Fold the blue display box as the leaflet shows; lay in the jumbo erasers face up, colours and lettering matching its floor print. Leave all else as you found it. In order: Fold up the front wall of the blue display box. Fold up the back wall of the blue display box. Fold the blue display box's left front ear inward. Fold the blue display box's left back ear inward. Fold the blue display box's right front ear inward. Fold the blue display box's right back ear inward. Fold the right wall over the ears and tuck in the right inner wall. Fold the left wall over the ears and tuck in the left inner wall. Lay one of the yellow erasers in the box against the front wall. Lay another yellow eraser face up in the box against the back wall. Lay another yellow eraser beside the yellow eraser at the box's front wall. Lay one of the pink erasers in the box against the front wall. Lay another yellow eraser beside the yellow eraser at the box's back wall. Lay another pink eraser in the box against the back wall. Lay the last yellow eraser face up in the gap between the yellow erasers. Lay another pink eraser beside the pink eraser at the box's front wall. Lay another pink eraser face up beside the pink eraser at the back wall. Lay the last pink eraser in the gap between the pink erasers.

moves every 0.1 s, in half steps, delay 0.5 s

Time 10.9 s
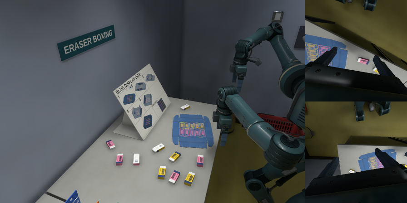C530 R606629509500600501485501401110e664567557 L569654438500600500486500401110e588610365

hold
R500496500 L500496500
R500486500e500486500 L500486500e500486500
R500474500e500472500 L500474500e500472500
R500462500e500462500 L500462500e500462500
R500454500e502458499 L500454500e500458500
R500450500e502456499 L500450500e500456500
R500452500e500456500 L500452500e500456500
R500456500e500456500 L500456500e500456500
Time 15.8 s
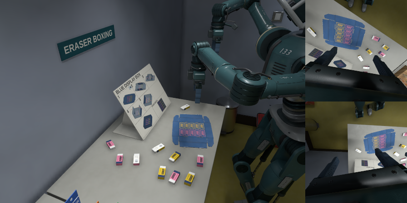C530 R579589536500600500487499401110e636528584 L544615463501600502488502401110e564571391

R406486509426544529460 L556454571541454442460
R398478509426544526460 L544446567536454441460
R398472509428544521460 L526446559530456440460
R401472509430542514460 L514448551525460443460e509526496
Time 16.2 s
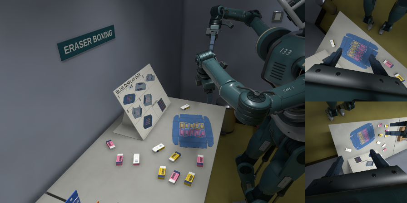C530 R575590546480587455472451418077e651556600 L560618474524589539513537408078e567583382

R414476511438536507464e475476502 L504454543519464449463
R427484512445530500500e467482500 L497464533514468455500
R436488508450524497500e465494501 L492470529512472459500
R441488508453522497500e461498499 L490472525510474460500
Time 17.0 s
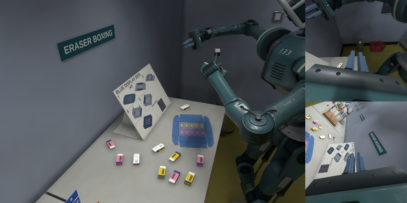C530 R536582550426509433468408523000e650570602 L572598499532532589589521460001e572599379

hold
R502500499 L498498501501498497500
hold
hold
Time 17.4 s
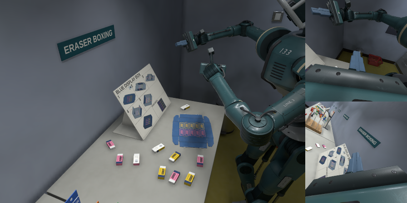C530 R528581551420498440468417545000e644571602 L568594503523520595597497477000e572600379

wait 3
R500500504496502498500
R499502510494504494500
R499504513492506491500
R498504518489510490500
R498506523484512486500
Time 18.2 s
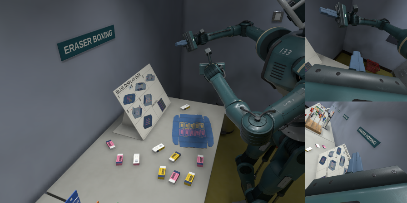C530 R528581551420498440468417545000e645571602 L568593504521517596598491480000e572599379

R499508527480512484500
R501508531477514484500
R501512535473516480500
R502516539469518477500e517498501 Le500500500
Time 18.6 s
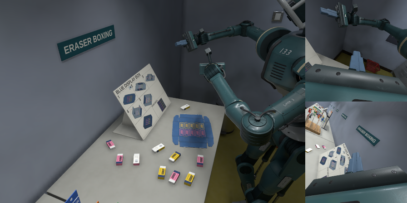C530 R528581553418499443466421550000e646572602 L568593504521517596598491480000e572599379

R503518541465520475500e518498498
R504522540462522475500e519508500
R507530541457524473500e523514499
R510534541454524473500e522514500
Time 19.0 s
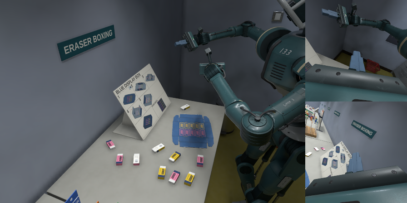C530 R528583559412501452463434565000e649573602 L568593504521517596598491480000e572599379

R512538540451524472500e519516500
R512542537449524473500e518520498
R510548534449524473500e516522499
R511552528449524476500e512516497
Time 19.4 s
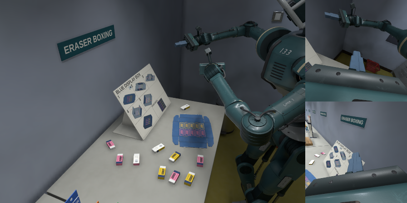C530 R529587568407507465465462586000e654574603 L568593504521517596598491480000e572599379

R511556521449522476500e511530498 Le502500499
R510560512446520475500e507540496
R510574501435522470500e502546496
R508588483425522465500e494554494
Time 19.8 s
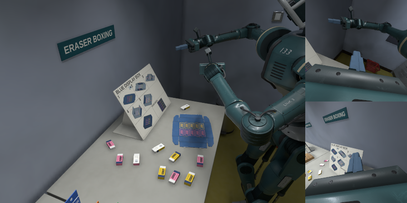C530 R531595576404515477476498597000e657577602 L568593504521517596598491480000e572599379

R505584468431518466500e487548494
R505572456439514468500e482536495
R505566445443512468500e478532495
R503560431446508468500e472532494
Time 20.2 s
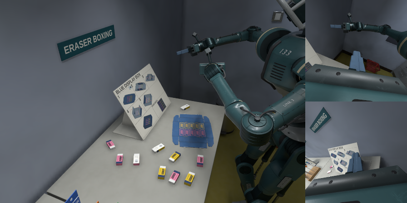C530 R533606582404525486496537593000e659584602 L568592504521517596598491480000e572599379

R504556421448506467500e467528493
R504552411450504463500e462524493
R509546404453502461500e457522492
R513540399458498461500e454518492
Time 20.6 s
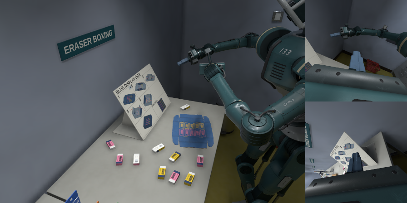C530 R535623574411542482522575562000e656593601 L568593504521517596598491480000e572599379

R516534396462496460500e451514491
R521528400467496460500e449506490
R527524402472496456500e447498492
R533520407477496458500e446494490
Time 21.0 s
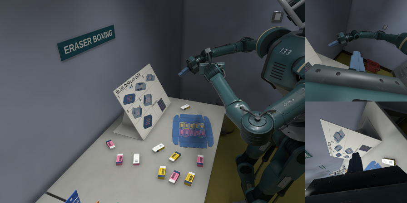C530 R536635556422554467546584529000e648599599 L568593504521517596598491480000e572599379

R538518416484494458500e446488490
R542516425489494457500e447486489
R542514437493494459500e449480488
R544512447498496461500e452474488
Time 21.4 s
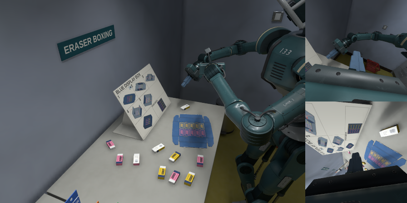C530 R540642534441564450570571508000e636601597 L568593504521517596598491480000e572599379

R545510459503498460500e455470489
R544510469507498462500e457468489
R544510479509498466500e462468489
R542508487511500469500e466466488
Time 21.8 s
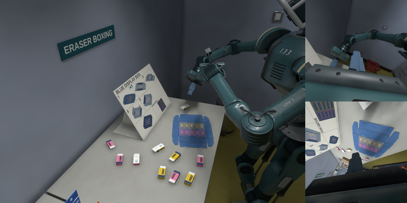C530 R547646518462572442587549504000e628599595 L568593504521517596598491480000e572599379

R537506495512502471500e469462489
R534504502514502474500e471462488
R532504508515504476500e476466489
R530502509516504477500e479468490
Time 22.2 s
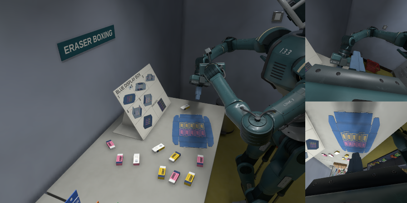C530 R558649509488582443598518506000e616591592 L568593504521517596598491480000e572599379

R525502513516504480500e481474489
R520500513514504484500e485476491
R519500514512504485500e488474493
R516498514511504488500e493480497
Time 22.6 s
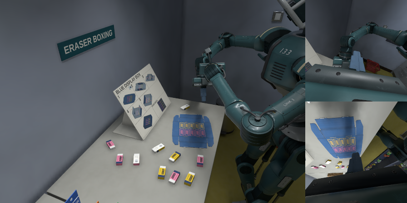C530 R566650508505588452600497505000e610583590 L568593504521517596598491480000e572599379

R511498510509504492500e494484494
R510502508507502493500e495488496
R506500506504502495500e495488496
Re499496498
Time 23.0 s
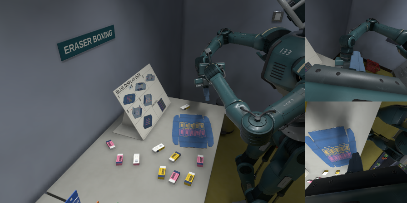C530 R571650510515591461599484501000e608578588 L568593504521517596598491480000e572600379

hold
hold
R498498501
hold
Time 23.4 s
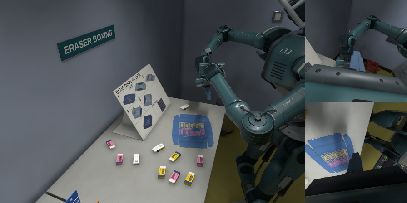C530 R574650513521592467597477497000e606575587 L568593504521517596598491480000e572599379

L498496497501498494500
R494504494503500501500 L491482487511490481500
R488506489504500500500 L478468476522482464500
R483510485504500500500 L453460471528470448500
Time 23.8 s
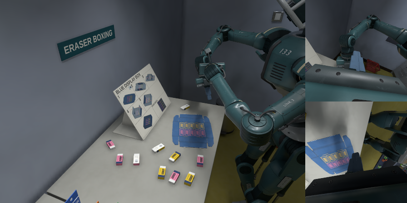C530 R574650513521592467597476496000e606574587 L568593504521517596598491480000e572599379

R477512484506500498500 L429462472529460434500
R474514481506500498500 L417480475524454427500
R471516478509500499500 L410502475519452426500
R468518476509500499500 L410526472511452426500
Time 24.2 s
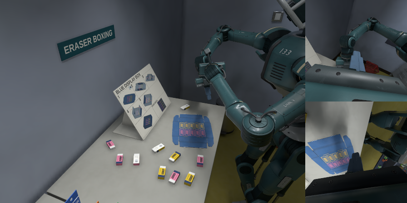C530 R574650513521592468597476496000e605574587 L567591503519513597597486483000e573601377

R465520475509500499500 L411550469503452424500e483404492
R465520472509500499500 L424574468498452423500e484422505
R466520474509500499500 L442592469492454422500
R466518474509500499500 L462606467488456422500
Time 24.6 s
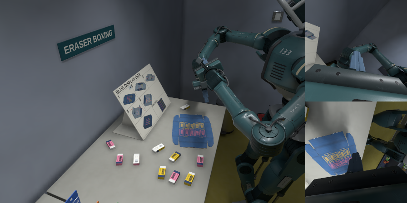C530 R569653509522593471597475495000e599575581 L553584497491490599583444502000e578602370

R466518474509500499500 L485618467485456422500
R466518474509500499500 L508624464479458420500
R466518474509500499500 L530624462475460421500
R464518473510500501500 L553620461473462422500e481458548
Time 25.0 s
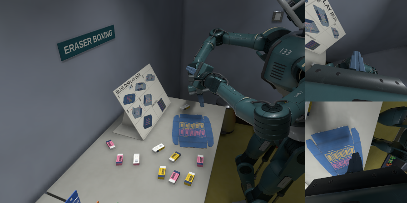C530 R561657503523595479597475493000e589577569 L534597490451506587527406522000e573580369

R466520474510500501500 L574614459469462423500
R468520476509500499500 L590602456464462426500
R469518477509500499500 L608588456460462428500
R471518478509500499500e485512443 L622570457456462428500
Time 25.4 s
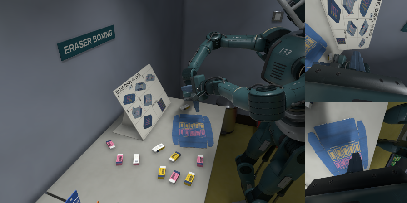C530 R554661498525596485596474492000e584579561 L531619483441543568471410531000e571573374

R476518482507500500500e491506453 L624556470456466436500
R481516486e492514465 L604546509464472452500
R487518492503500501500e497516473 L578548547476482470500e485538602
R492522495e500516481 L550564570486492485500e493550607
